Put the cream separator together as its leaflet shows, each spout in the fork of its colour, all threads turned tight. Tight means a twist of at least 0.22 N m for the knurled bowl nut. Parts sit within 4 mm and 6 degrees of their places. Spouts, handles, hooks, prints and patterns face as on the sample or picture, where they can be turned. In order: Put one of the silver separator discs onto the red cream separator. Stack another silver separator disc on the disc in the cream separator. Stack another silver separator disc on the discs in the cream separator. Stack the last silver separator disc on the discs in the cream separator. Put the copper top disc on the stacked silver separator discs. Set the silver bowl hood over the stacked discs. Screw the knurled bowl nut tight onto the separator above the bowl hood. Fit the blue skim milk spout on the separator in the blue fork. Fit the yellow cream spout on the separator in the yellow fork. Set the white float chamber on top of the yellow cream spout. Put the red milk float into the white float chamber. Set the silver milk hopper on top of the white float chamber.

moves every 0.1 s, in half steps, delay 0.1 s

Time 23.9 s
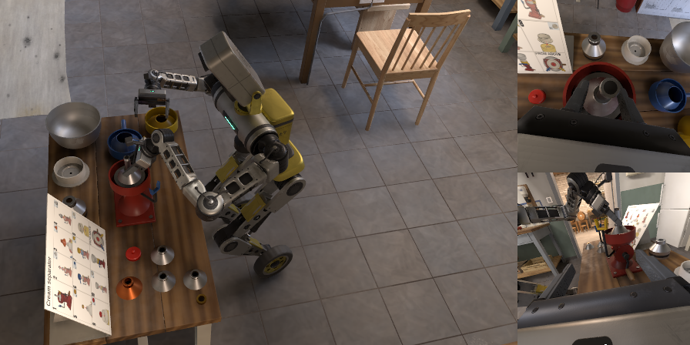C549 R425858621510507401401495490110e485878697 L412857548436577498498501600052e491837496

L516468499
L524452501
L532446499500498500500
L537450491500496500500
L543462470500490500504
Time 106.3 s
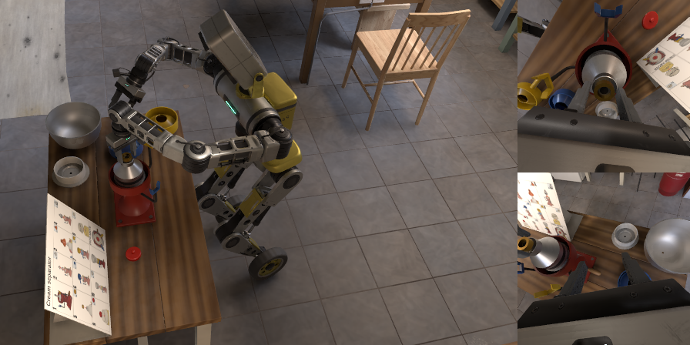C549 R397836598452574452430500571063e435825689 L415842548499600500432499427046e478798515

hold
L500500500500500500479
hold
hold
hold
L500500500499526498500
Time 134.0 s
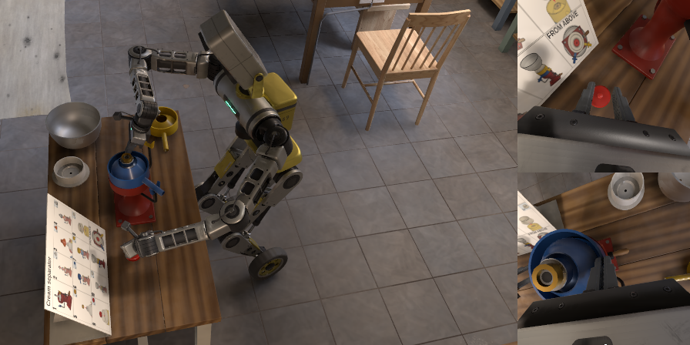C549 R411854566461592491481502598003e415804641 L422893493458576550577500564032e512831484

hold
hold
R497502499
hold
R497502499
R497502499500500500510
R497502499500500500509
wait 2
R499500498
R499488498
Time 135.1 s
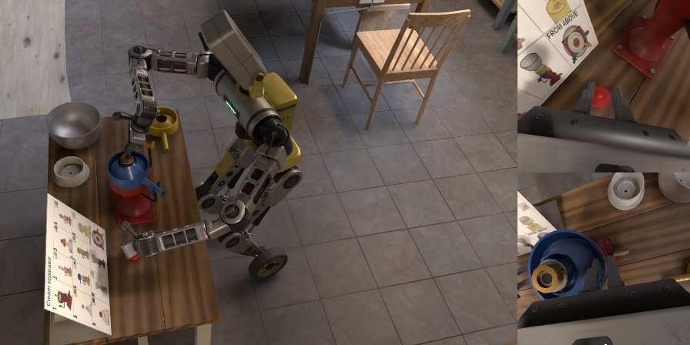C549 R411854566461592491481502598012e415804641 L422893493458576550577500564032e512831484

R498474501
R493462507498504501500
R480458517499506503506
R457466537501510502500
R438482558501516502500
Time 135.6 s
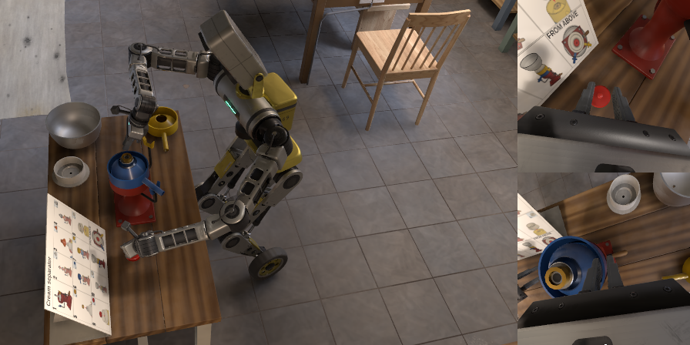C549 R408845568459591492484502599018e416800645 L422893493458576550577500564032e512831484

R428494577499520503500e506498570
R430504587499522506500e510500576
R438514593502526506500
R445520596502530506500
R454526600502532506500
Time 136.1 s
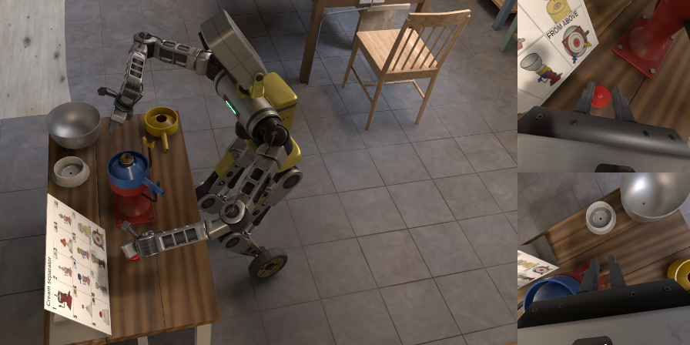C549 R390846591456590501506502600018e419802664 L422893493458576550577500564032e512831484

R465532605502534506500
R479538605503536505500
R490544604504536507500
R505548601504536507500
R520552599503536505500
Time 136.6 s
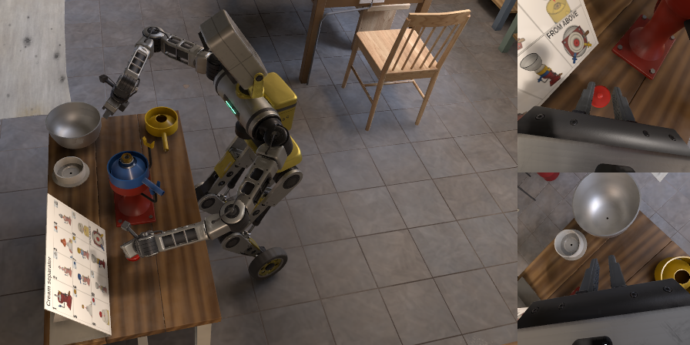C549 R383856619453587518537501593018e426807681 L422893493458576551577500564032e512831484

R532556591503536505500
R542560585503534505500
R555562576505530504500
R564564568505526504500
R569566556504524502500
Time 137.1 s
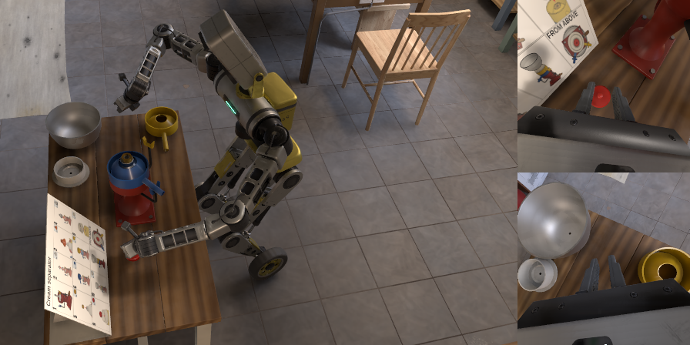C549 R395872642458584535564501577018e435812693 L422893493458576550577500564032e512831484

R569566546504522502500
R564560533503518501500e505510504
R552552522501514502500e498508497
R531538511501508502500
R518526505502504499500
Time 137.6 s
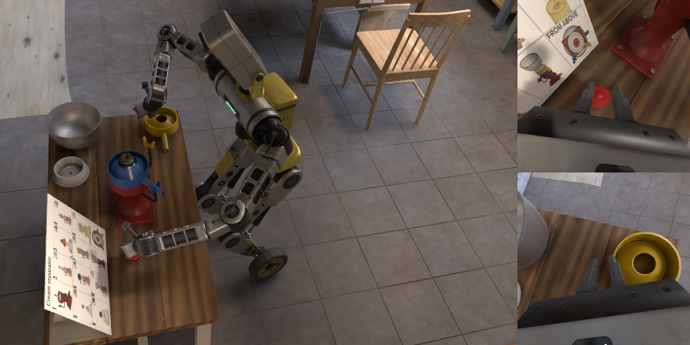C549 R411888652462582543576501565018e437815694 L422893493458576550577500564032e512831484

R507512500
R502504499500502500500
hold
hold
hold
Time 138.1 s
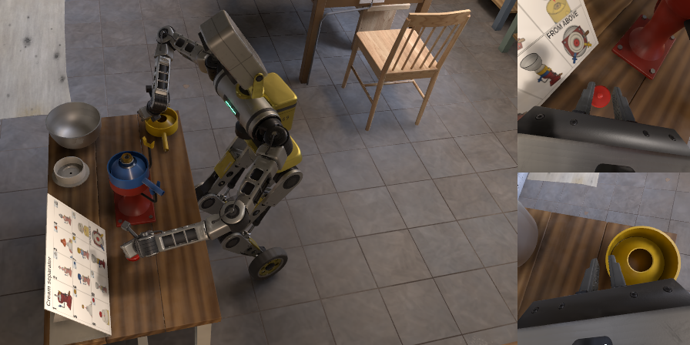C549 R413891652463582544577500564018e436815693 L422893493458576550577500564032e512831484

R500510500
R502520499
R502530499
R502536499499500498500
R502536499
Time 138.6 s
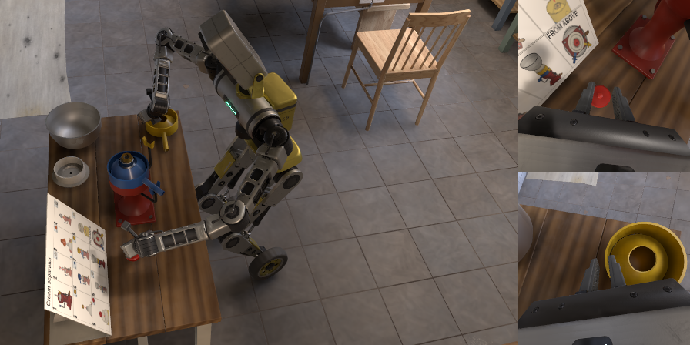C549 R413895652463582544577500564018e435817692 L422893493458576550577500564032e512831484

R500532500
R500526500
R500518500
hold
hold
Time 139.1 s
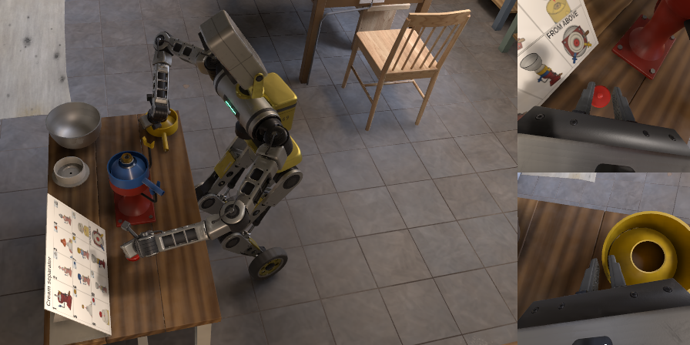C549 R413903652464582544577500563018e434820690 L422893493458576550577500564032e512831484

hold
R500500500
hold
hold
R500500500500500500482
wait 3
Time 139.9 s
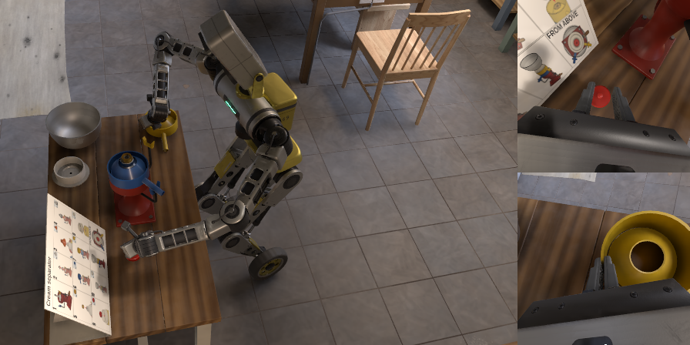C549 R413903652464582544577500564004e434820690 L422893493458576550577500564032e512831484

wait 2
R500486500
R499472498500498500500
R491460494502492499500
R480450487502486499500
R465434475500478500500
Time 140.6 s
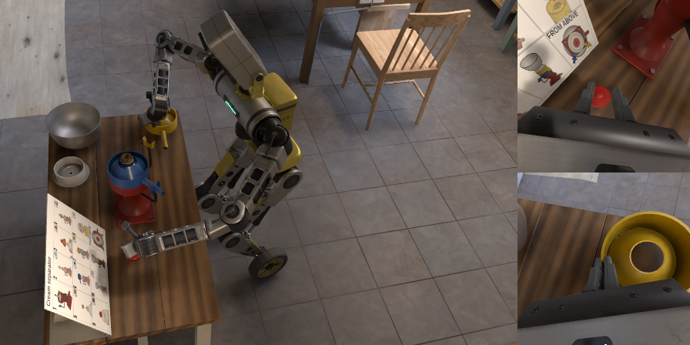C549 R412896651462582543574500567004e435817692 L422893493458576550577500564032e512831484

R454424465500472500500
R452420457500466500500
R453420449500464500500
R459424446500462500500e491474494
R463430445500462500500e491478489
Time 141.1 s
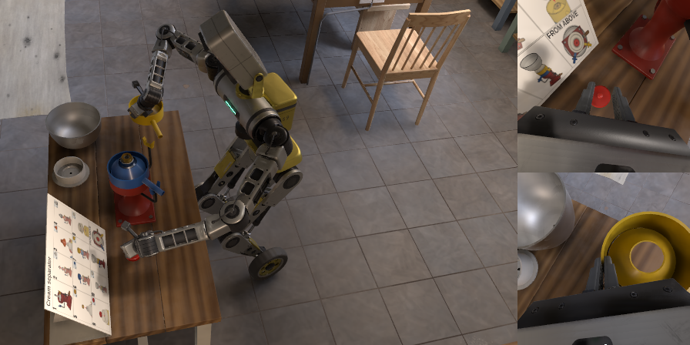C549 R400875640451582529552500585004e435811693 L422893493458576550577500564032e512831484

R469436447500462500500e492484491
R476442447500462500500
R480444446501462502500
R485448446500462500500
R487452446500462500500
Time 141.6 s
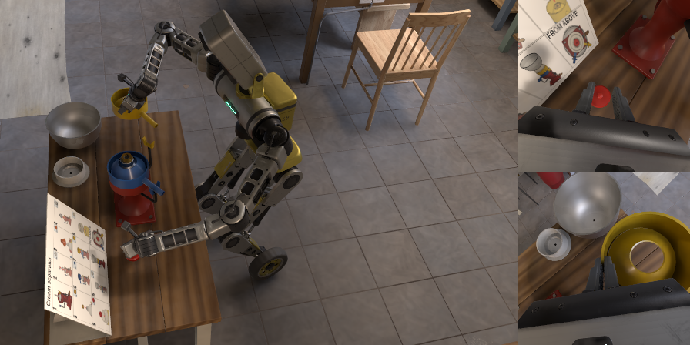C549 R392859625444582510518500598004e433807691 L422893493458576550577500564032e512831484

R490456447500464500500
R494456445500464500500
R496458446500462500500
R499460446502462499500
R504462446500462500500
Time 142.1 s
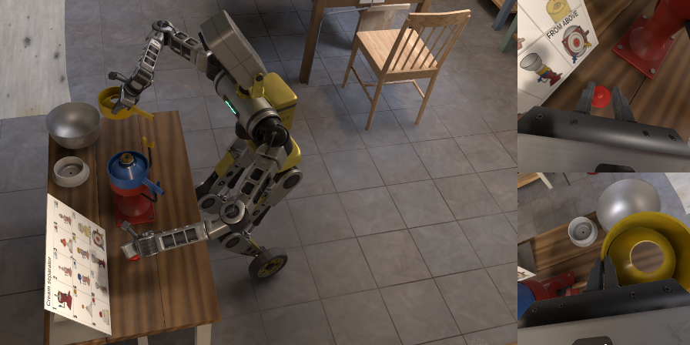C549 R390847611444582490483500599004e430804687 L422893493458576550577500564032e512831484

R505464445500462500500
R510464444501462502500e488482481
R512466445500462500500e489480479
R517468444500462500500
R519468443500464500500
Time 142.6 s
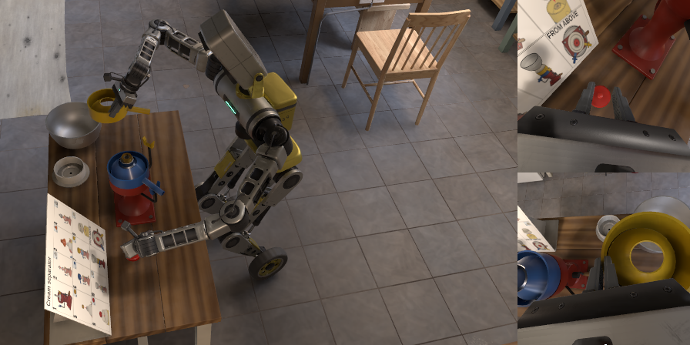C549 R392838595451582471449500586004e427800682 L422894493458576550577500564032e512831484

R522468441500464500500
R527470438500462500500
R531472437501462502500
R536472437500462500500
R540474437500462500500
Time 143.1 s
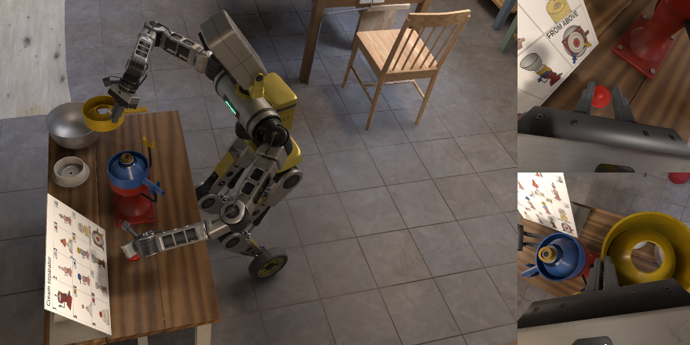C549 R400830579464582456422500563004e423798673 L422893493458576550577500564032e512831484

R545476436500464500500e486482455
R546480438500466500500e487480454
R544484446500472500500
R537488458500478500500
R527492471500486500500
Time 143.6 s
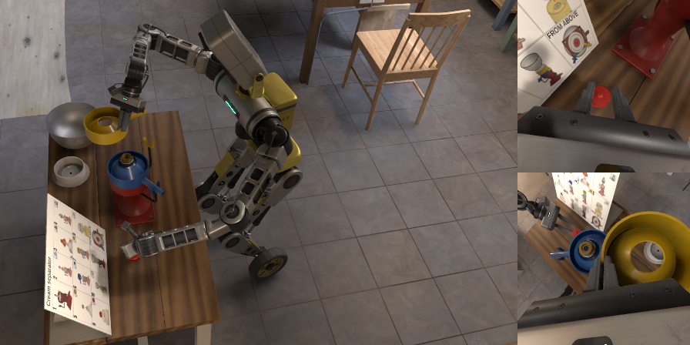C549 R411824563480583447407500536004e419794661 L422893493458576550577500564032e512831484

R516494485498492501500
R508498495
R503500498501498502500
hold
hold
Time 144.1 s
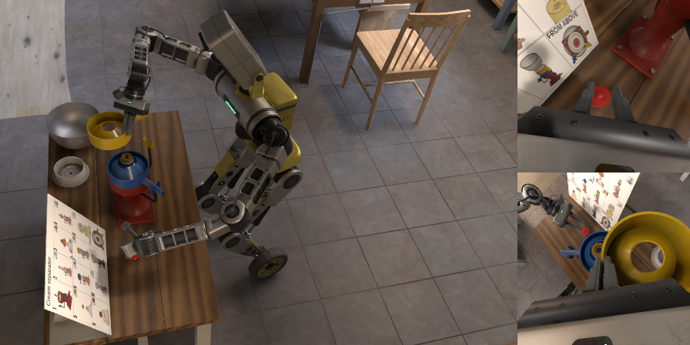C549 R414824559483582446405500531004e419794659 L422893493458576550577500564032e512831484

hold
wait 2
R506498494500498500500
R515496486500494500500
R531494474501488502500
R545494462501482502500
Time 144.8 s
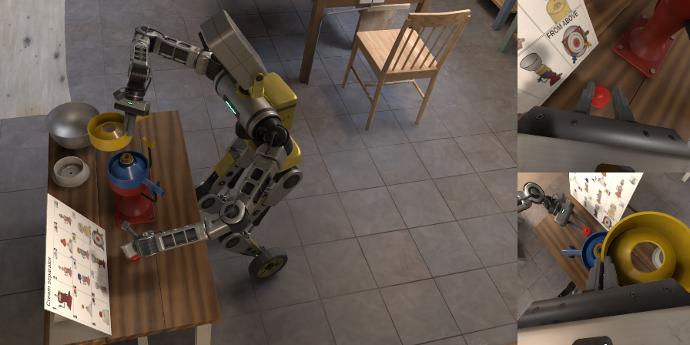C549 R417823557484582446404500528004e418793656 L422893493458576550577500564032e512831484

R555496456501480502500
R558502456499480503500
R549510465499484503500
R537520476500486500500
R521532489
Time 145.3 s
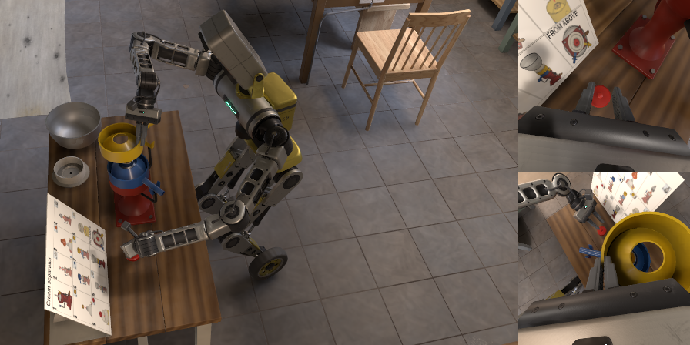C549 R430824546492583444401498511004e417793645 L422893493458576550577500564032e512831484

R508540497500496500500
R500548500
R500552500e498516504
R500550500
R498544501
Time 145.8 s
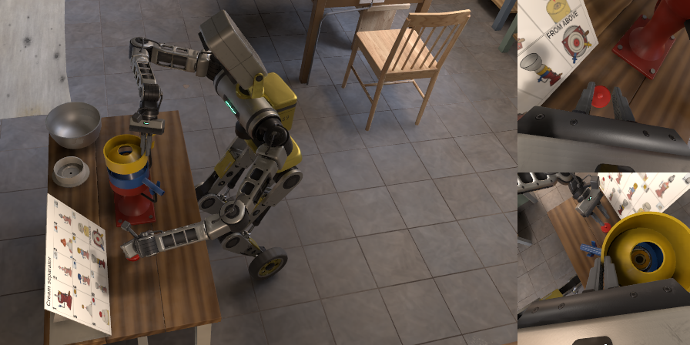C549 R432837545495583444400499508004e416798646 L422894493458576550577500564032e512831484

R498534501
R501520502
R502508499
R500504500
hold
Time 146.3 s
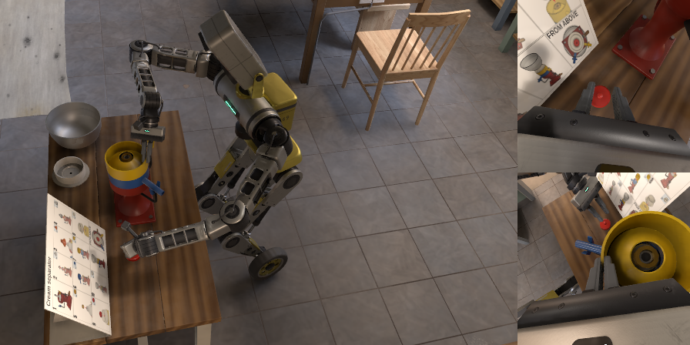C549 R432843545495583444400499508004e416801646 L422893493458576550577500564032e512831484

hold
hold
R500500500
hold
hold
hold
R500500500500500500511
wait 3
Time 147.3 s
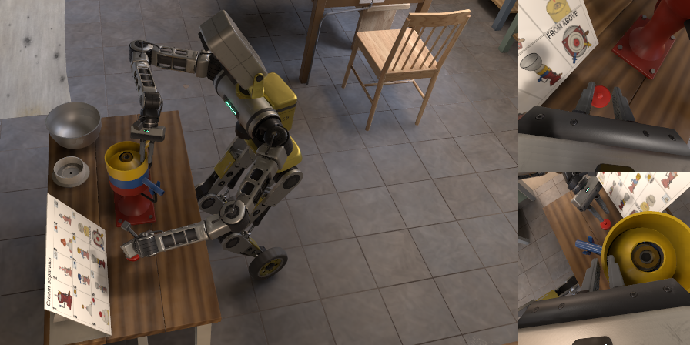C549 R432843545495582444400499508015e416801646 L422893493458576550577500564032e512831484

R500496500
R500484500500502500500
R500470500
R496456500
R481450507500502500500
R452452518500504500500
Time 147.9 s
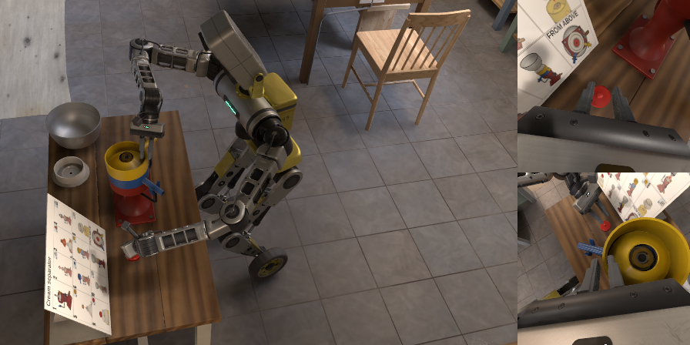C549 R431835546494582444400499508015e416797647 L422893493458576550577500564032e512831484

R425460531500504500503
R409470536500504500500
R403476540498506501500
R401482541497508499500
R399486543497510499500
